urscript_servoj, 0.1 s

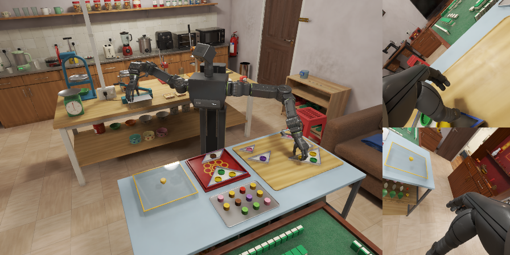R joints 53 117 -29 118 109 -69 13, 359 -439 333, 0 0 -100, 100 0 0, 81, tips 13 -10 103, 18 89 104, 3 90 105, -11 90 102, -24 88 86. L joints 104 98 -118 93 60 -47 48, 422 619 60, 1 0 -100, -78 -63 0, 45, tips 12 -10 105, 20 -68 105, 5 -68 105, -8 -34 55, -18 -33 50. Torso joints 665. Base. Camera 1651 340 934, -83 -25 -50, -27 96 -4
servoj([0.9186, 2.0414, -0.5056, 2.0522, 1.9058, -1.2014, 0.2340]) # right
rq_move(0) # right
set_thumb([0.013, -0.010, 0.103]) # right
set_index([0.018, 0.089, 0.104]) # right
set_middle([0.003, 0.090, 0.105]) # right
set_ring([-0.011, 0.090, 0.102]) # right
set_little([-0.024, 0.088, 0.086]) # right
servoj([1.8196, 1.7074, -2.0604, 1.6158, 1.0477, -0.8274, 0.8423]) # left
rq_move(113) # left
set_thumb([0.012, -0.010, 0.105]) # left
set_index([0.020, -0.068, 0.105]) # left
set_middle([0.005, -0.068, 0.105]) # left
set_ring([-0.008, -0.034, 0.055]) # left
set_little([-0.018, -0.033, 0.050]) # left
set_torso([0.665])
set_base([0.000, 0.000, 0.0000])

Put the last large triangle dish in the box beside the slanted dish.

servoj([0.9182, 2.0414, -0.5059, 2.0529, 1.9046, -1.2008, 0.2346]) # right
servoj([1.8761, 1.7361, -2.1192, 1.3942, 1.2383, -0.7282, 0.5396]) # left
set_base([0.000, 0.000, -0.0003])
